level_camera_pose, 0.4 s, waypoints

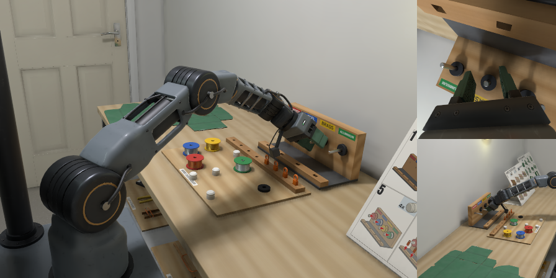R 328 427 1066, 80 60 -1, -36 50 79, 48. Base. Camera 1314, 1 37 93, 100 -2 0
R582607516580560499464550579048 B500500500

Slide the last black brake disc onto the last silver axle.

R564604503553584504432540562048
